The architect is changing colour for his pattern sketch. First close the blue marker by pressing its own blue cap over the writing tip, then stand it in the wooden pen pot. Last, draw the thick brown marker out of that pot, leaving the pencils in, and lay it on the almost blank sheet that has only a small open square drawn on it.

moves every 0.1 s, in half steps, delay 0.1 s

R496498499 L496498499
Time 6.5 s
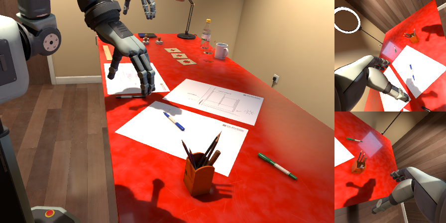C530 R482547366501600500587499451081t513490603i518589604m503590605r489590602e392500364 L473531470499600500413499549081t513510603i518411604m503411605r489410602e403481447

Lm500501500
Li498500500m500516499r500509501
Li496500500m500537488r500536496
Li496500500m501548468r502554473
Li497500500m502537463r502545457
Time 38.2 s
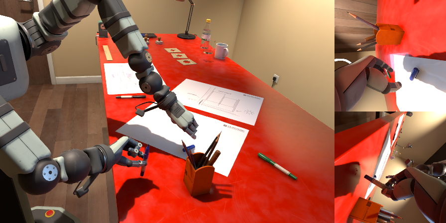C530 R489608376586546521483487598002t513529604i514549606m506537555r491535549e410540342 L522612412548581533442500582020t512484604i513438605m506463563r492466555e450512434

R494508497484470485500i500494498 L499538501
R494506497489478489500 L497528500
R496502499493486493500 L497516500501500499500
L496508501
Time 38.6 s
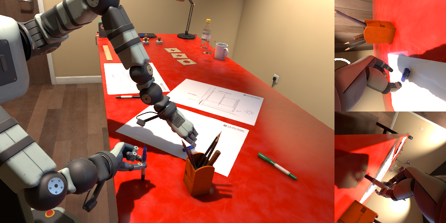C530 R488610376585542532466498594002t513529604i513549605m506537555r491535549e410546341 L522618412548581534442500582020t512484604i513438605m506463563r492466555e452516433

hold
R496498501501500499500
hold
R497498500500500500500
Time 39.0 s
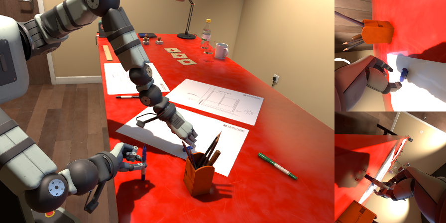C530 R488610377585540533465498594002t513529604i513549605m506537555r491535549e410547340 L522619412548581534442500582020t512484604i513438605m506463563r492466555e453517432

R497498500
L497502500
L497508500500502500500
L497510500
L499508501t500499500
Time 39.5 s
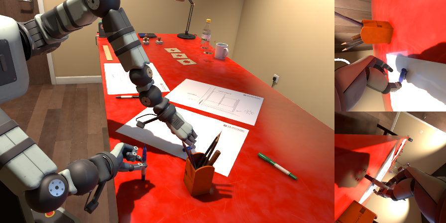C530 R488610376585541533465499594002t513529604i513549605m506537555r491535549e411547340 L522620412548581534443500582020t512484604i513438605m506463563r492466555e453518432

L497508500t500495500i500505500m500500499r500500499
L497510500t500500501i499500500r500499500
L497510500t500496500i500504500
L497510500t500501500i500499500r500500501
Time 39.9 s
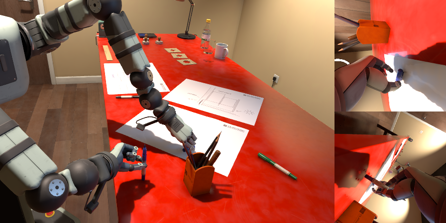C530 R488610376585541533465499594002t513529604i513549605m506537555r491535549e411547340 L522622412548581534443500582017t513481604i513441605m506463562r492466555e454520432

L497508500m500500501
L497508500
L497510500
L497510500
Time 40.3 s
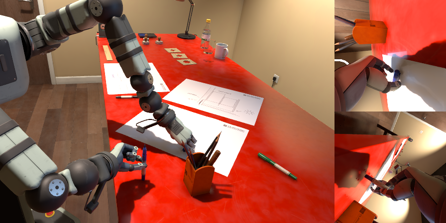C530 R488610376585541533465499594002t513529604i513549605m506537555r491535549e411547340 L522625413548581534443500582018t512482604i513440605m506463563r492466556e455522431

L497498500
hold
hold
hold
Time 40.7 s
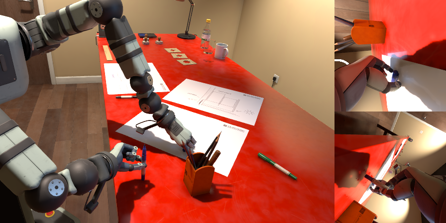C530 R488610376585541533465498594002t513529604i513549605m506537555r491535549e411547340 L522625412548581534443500582018t512482604i513440605m506463563r492466556e455522431

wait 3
Lt500496500i500504500
Lt500495500
L497500500i500505500
Lt500496500i500505500
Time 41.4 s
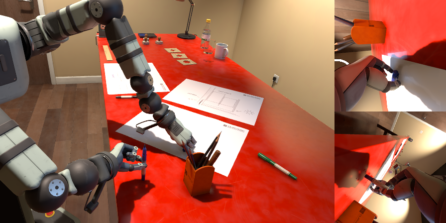C530 R488610376585541533465499594002t513529604i513549605m506537555r491535549e411547340 L522625412548581534443500582013t512478604i513443605m506463563r492466556e455522431

Lt500496500i500505500
Li501506500
Lt501496500i501506500
Lt501496500i501507500
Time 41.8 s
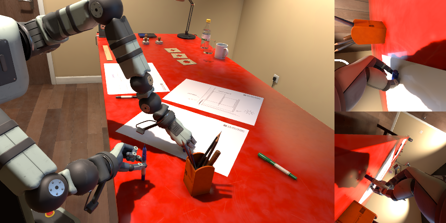C530 R488610376585541533465498594002t513529604i513549605m506537555r491535549e411547340 L522625412548581534443500582007t512475604i513447606m506463563r492466556e455522431

Lt500496500i501507499
Rt500505499m500500501 Lt500496500i501508499
Lt500497499i501506498m500500499r500500499
Lt501492497i502510496m500500498r500500498
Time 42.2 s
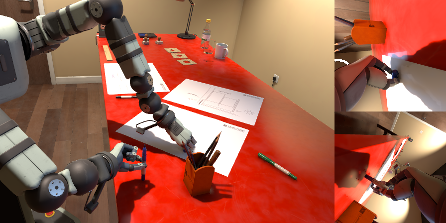C530 R488610376585541533465498594002t513529605i513549605m506537556r491535549e411547340 L522625412549581533443500582004t512473605i513450606m506463563r492466556e455522431

Lt501488496i502513495m500500497r500500497
L497500503i502512496
Lm500500497r500500498
Lr500500498
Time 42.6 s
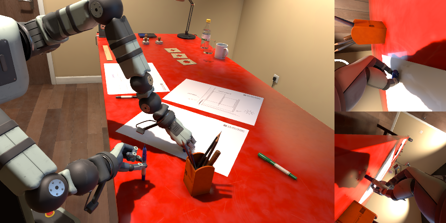C530 R488610376585541533465498594002t513529605i513549605m506537556r491535549e411547340 L522625412548581534443500582003t512472604i513451606m506463559r492466553e455522431

Lm500500497r500500498
hold
L497498500t502488496m500500497r500500498
L497486500
L497470500t502491497i502509497m500500498r500500498
L496454499497500503500t501495499i501506498m500500498r500499498
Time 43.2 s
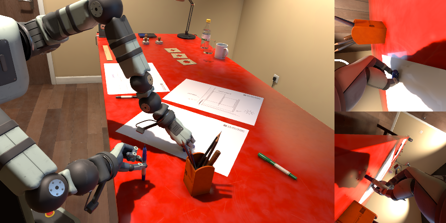C530 R488610376585541533465498594002t513529605i513549605m506537556r491535549e411547340 L522623412548581534443500582003t513472604i513451606m506463555r492466550e454520432

L493444496493500507500m500500499r500499499
L489442489483496514500i500505498
L484444479473494524500m500500501r500499501
L481446473468492533500
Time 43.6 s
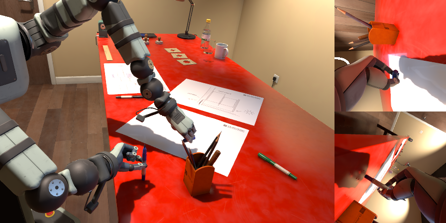C530 R488610376585541533465499594002t513529605i513549605m506537556r491535549e411547340 L520612410540587527441502581004t513473605i513451606m506463554r492465549e451510439

L480448475465492536500
L479450473464492534500
L479450473464492534500
L477452472464492534500
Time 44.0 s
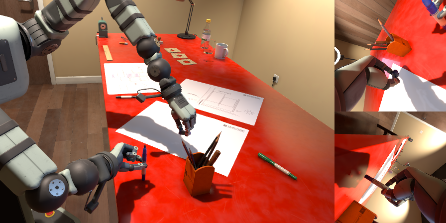C530 R488610377585541533465498594002t513529605i513549605m506537556r491535549e411547340 L516603405517598507436506576004t513473605i513451605m506463555r492465549e450506449

L476456471464492534500
L474460469464492534500
L471468469465492536500m500500501
L470476468465492536500
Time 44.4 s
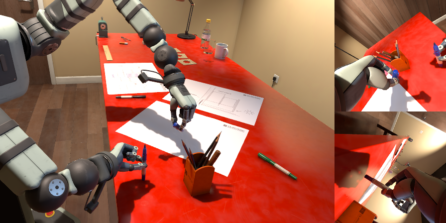C530 R488610377585541533465499594002t513529605i513549605m506537556r491535549e411547340 L510593397491598480429508570004t513473605i513451605m506463555r492465549e451507460

L467482465464490534500i501505499
L464486462464490534500
L461488462464492534500
L464490465466492531500
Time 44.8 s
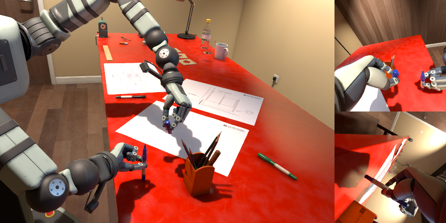C530 R488610377585541533465499594002t513529605i513549605m506537556r491535549e410547340 L502588388466580451422505563004t513473605i513450606m506463556r492465549e456515471

L470490471471494527500
L476492476478496520500
L483496483486496514500
L489496489492498509500
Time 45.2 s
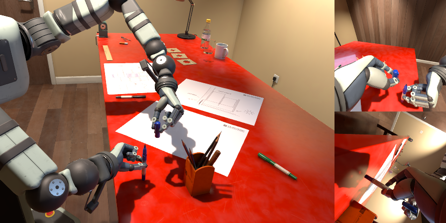C530 R488610377585541533465499594002t513529605i513549605m506537556r491535549e410547340 L496586382454561435419501558004t513473605i513450606m506463556r492465549e458521474

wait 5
L496498499
hold
hold
L487500493
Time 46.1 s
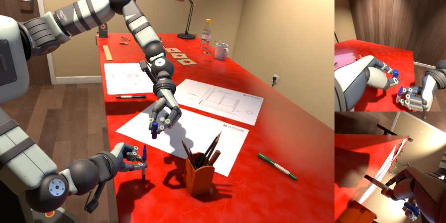C530 R488610377585541533465499594002t513529605i513549605m506537556r491535549e410547340 L495585381453559434419500558004t513473605i513450606m506463556r492465549e459522474

R496500499501500499500 L481504487
R496502499503500500500e497516489 L479504485
R496500499503500500500e497516483 L476504485
R496500499 L480502486501500499500
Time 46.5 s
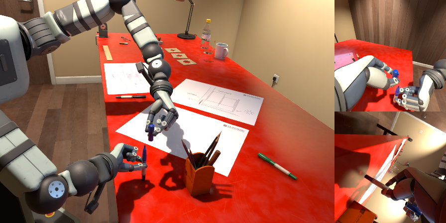C530 R488610377585540533465497594002t513529605i513549605m506537556r491535549e410548338 L492587378453559434419500558004t513473605i513450606m506463556r492465549e459521473

R496500501501500499500 L483504489
L489510494
L493516499
L497520500
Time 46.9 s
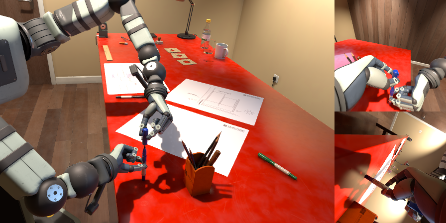C530 R488611377585540534465497594002t513529605i513549605m506537556r491535549e410549338 L489589377453559434419500558004t513473605i513450606m506463556r492465549e459521471

L499522499
L496520499
L496518499
L497518500
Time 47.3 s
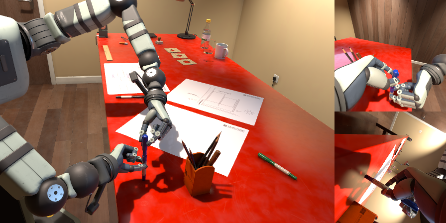C530 R488611377585540534465497594002t513529605i513549605m506537556r491535549e410549338 L489593376453559434419500558004t513473605i513450606m506463556r492465549e461524470

L497516500
L497510500
hold
hold
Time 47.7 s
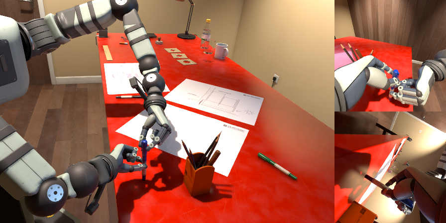C530 R488611377585540534465497594002t513528605i513549605m506537556r491535549e410549338 L489597376453559434419500558004t513473605i513450606m506463556r492465549e461526469

hold
hold
hold
R494498500
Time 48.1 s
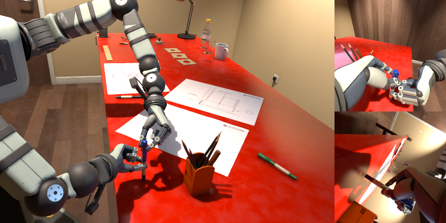C530 R488611377585540534465497594002t513528605i513549605m506537556r491535549e410549338 L489596376453559434419500558004t513473605i513450606m506463556r492465549e461526469

hold
R496498501
hold
hold
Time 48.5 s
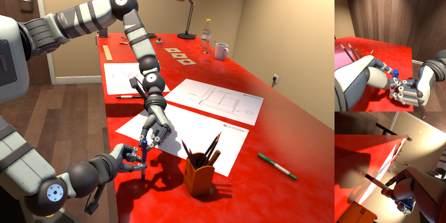C530 R488611377585540534465497594002t513528605i513549605m506537556r491535549e410549338 L489596376453559434419500558004t513473605i513450606m506463556r492465549e461526469

Lt500496499i500504499
Lt500499500i500501500
Lt500501500i500499500
hold
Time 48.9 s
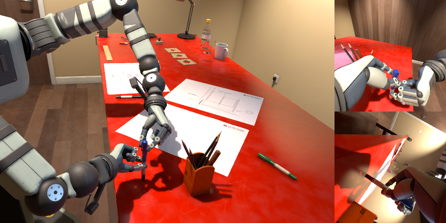C530 R488611377585540534465497594002t513528605i513549605m506537556r491535549e410549338 L489596376453559434419500558005t513473605i513449606m506463556r492465549e461526469

Lt500501500i500499500
Lt500501500i500499500
Lt500503500i500497500
Lt500506500i499493500m500500502r500501502
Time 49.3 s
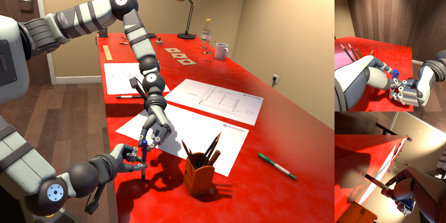C530 R488611377585540534465497594002t513528605i513549605m506537556r491535549e410549338 L489596376453559434419500558006t513475605i513448606m506463556r492465549e461526469

Lr500501504
Lt500503499i500496499r500501504
Li500499499m499500502r500501504
Lt500499500
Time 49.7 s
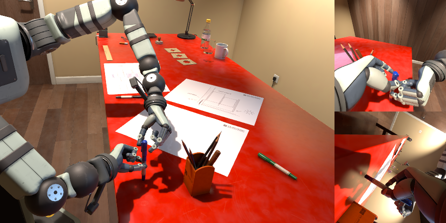C530 R488611377585540534465497594002t513528605i513549605m506537556r491535549e410549338 L489596376453559434419500558014t513480604i513443605m505463559r492466554e461526469

Rt502506498 L496498499501500499500m500500502
L496498499504502493500m500500502
L496496499508506489500
L494496497514512480500m500500502
L496496496520516472500
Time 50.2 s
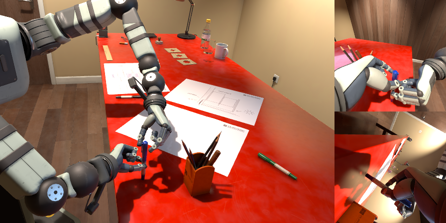C530 R488611377585540534465497594002t514529604i513549605m506537556r491535549e410549338 L489596377455565438421503561014t513479605i513442605m505463561r492466555e460523467

Rt500505499 L496494496521518467500
L493494496522520466500m500500501
L493494496522520466500
L493494496524518464500
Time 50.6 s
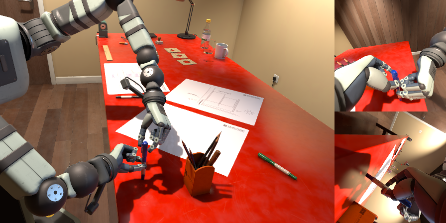C530 R488611377585540534465497594002t514528605i513549605m506537556r491535549e410549338 L489596376466583456432511573014t513479605i513442605m505463562r492466555e457514460

L493494496524518464500
L493496496524520464500
L493496496524520464500
L493496496524518467500
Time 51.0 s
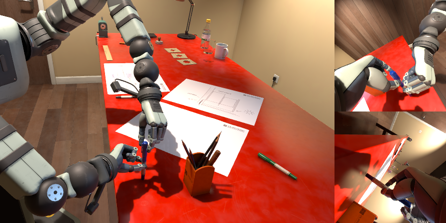C530 R488611377585540534465497594002t514528605i513549605m506537556r491535549e410549338 L489596376486596475447514584014t513479605i513442605m505463562r492466555e451507451

Rt499506498 L491496494524518467500
L490498496522520466500
L491498497519518469500e478486465
L493498499517514474500e481490470
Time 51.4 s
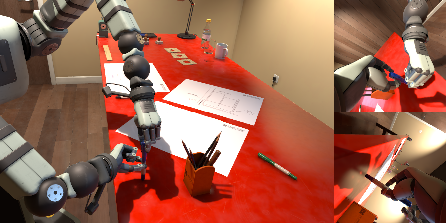C530 R488611377585540534465497594002t513529604i513549605m506537556r491535549e410549338 L488596376509599492464511593014t513479605i513442605m505463562r492466555e444501443

L496498499514510480500
L497500500510506487500
hold
hold
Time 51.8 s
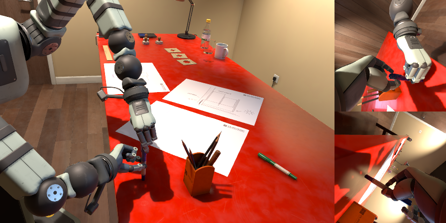C530 R488611377585540534465497593002t513529604i513549605m506537556r491535549e410549338 L488596376522598499471507596014t513479605i513442605m505463562r492466555e441500439

hold
hold
L494500500
L493504501t500498500i500501500
Lt500495500i500504500
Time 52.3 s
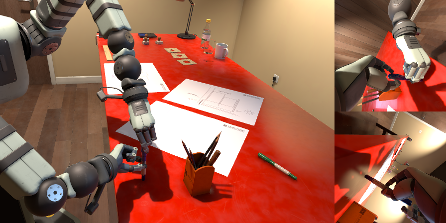C530 R488611377585540534465497594002t513529604i513549605m506537556r491535549e410549338 L488597376522598499471507595013t513479605i513442605m505463562r492466555e441500439

L497500500t500495500
Lt500495500i500505500
Lt500495500i500505500
Lt499495500i500505500
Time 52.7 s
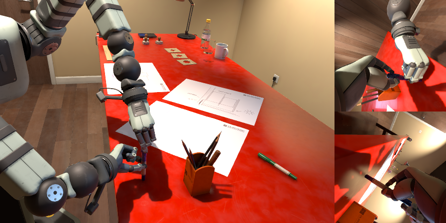C530 R488611377585540534465497594002t513529604i513549605m506537556r491535549e410549338 L488597376522598499471507595005t513473605i513447605m505463562r492466555e441500439

Lt500495500i501505500
Lt500497499i500503499
Lt501493497i501507497m500500498r500500499
Lt502489496i502511496m500500497r500500497
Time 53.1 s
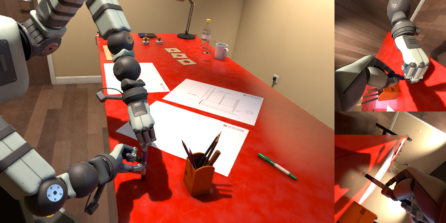C530 R488611377585540534465497594002t513529604i513549605m506537556r491535549e410549338 L488597376522598499471507595003t512472605i513449605m505463562r492466555e441500439

Rt500504499i500496499 Lt502488496
Rt500501500i500499500 Lm500500497
Rt500499500i500501500 Lm500500497r500500498
Lr500500498
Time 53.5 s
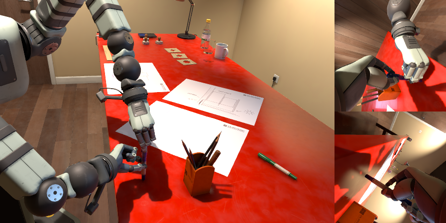C530 R488611377585540534465497594003t513528605i513550606m506537556r491535549e410549338 L488597376522598499471507595002t513471604i514450605m505463558r492466552e441500439

Rt500499500i500501500 Lm500500497r500500498
Rt500499500i500501500
Rt500497500i499503500 Lm500500498r500500498
Lm500500498
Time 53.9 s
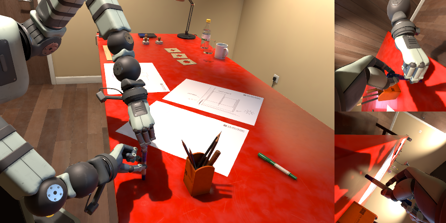C530 R488611377585540534465497594005t513526605i513551606m506537556r491535549e410549338 L488597376522598499471507595002t513471604i514450605m506463556r492466550e441500439

Rt500498500i500503500m500500502r500499502
Rm500499503r500499504 Lm500500498r500499499
Ri500501500m500499503r500499504
Rm500499503r500499504
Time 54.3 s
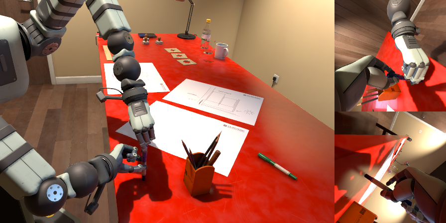C530 R488611377585540534465497594008t513524605i513554606m506536559r491534553e410549338 L488597376522598499471507595002t513471604i514450605m506463553r492466548e441500439

R499498501
Rm499500502 Lm500499499r500499499
R500498503r500500501
R501498501
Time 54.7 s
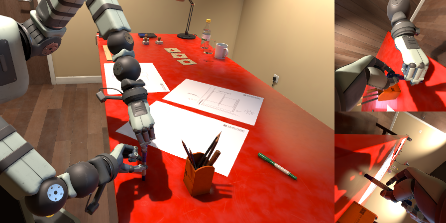C530 R489610377585540534465497594008t513524605i513554606m505536561r491533555e410549338 L488597376522598499471507595002t513471604i514450605m506462552r492465547e441500439

R500498503m500501501
R499498501
Rt500503500i500497500
Rt500506500i501494500
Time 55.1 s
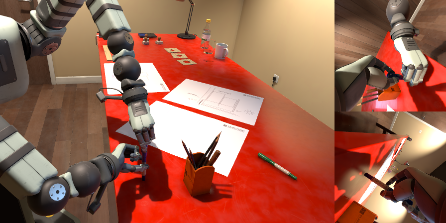C530 R489610377585540534465497593008t513524605i513554606m505537562r491534555e410549339 L488597376522598499471507595002t513471604i514450605m506462552r492464547e441500439

hold
Rt500505500i501494500
Rt500502499i500497499
Rt500506498i500493498m500500499r500500499
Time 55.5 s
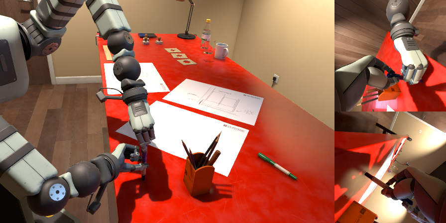C530 R489610377585540534465497593002t513529605i514549606m505537562r491534555e410550339 L488597376522598499471507595002t513471604i514450605m506462552r492464547e441500439

Rt501510496i502490496m500500497r500500498
Rt501512496i502489496
Rm500500497r500500497
Rt501512496i501489496m500500497
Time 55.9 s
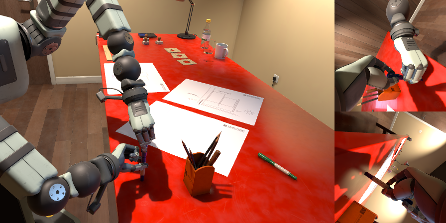C530 R489610377585540534465497594000t513530604i514548605m505537559r491534553e410550339 L488597376522598499471507595002t513471604i514450605m506462552r492464547e441500439

Rr500500498
Rm500500497r500500498
Rr500500498
Rm500500498r500500498 Lt503489496r500499499
